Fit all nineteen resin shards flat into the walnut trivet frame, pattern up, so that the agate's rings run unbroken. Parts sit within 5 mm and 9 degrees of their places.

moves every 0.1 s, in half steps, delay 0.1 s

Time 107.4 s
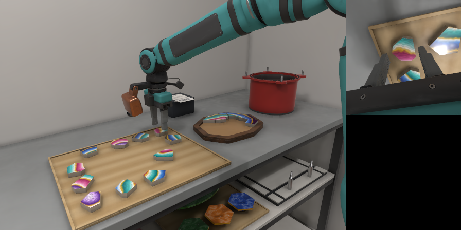C520 R483583451500600500558500418053

hold
hold
R503506499
R503514499
R503520499
R501516498
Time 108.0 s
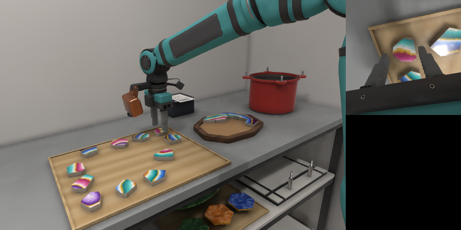C520 R483584451500600500558500418053

R501510498
R501506498
hold
hold
hold
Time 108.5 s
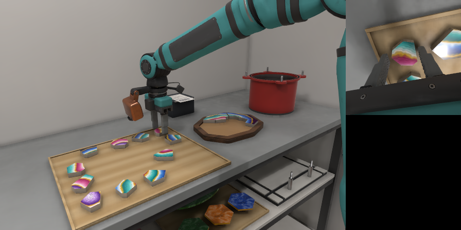C520 R483587451500600500558500418053

R503498499500500500460
R503498499500500500460
R503498499500500500460
R500496500500500500490
R500496500500500500490
R501498498500500500490
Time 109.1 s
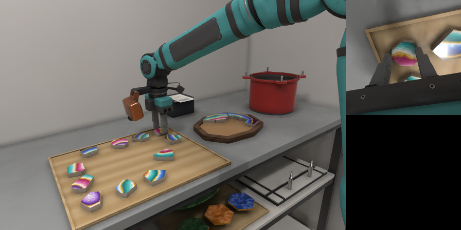C520 R483587451500600500558500418042

R501498498
hold
hold
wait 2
R503488499
R504476501
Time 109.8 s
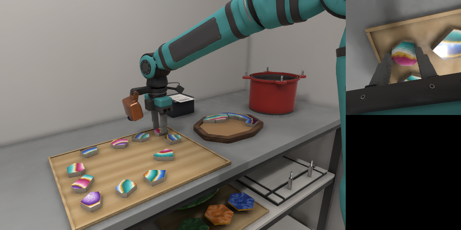C520 R483587451500600500558500418042

R512464501
R525458505500498500500
R558460515500494500500
R591466526500488500500
R626478535500484500500
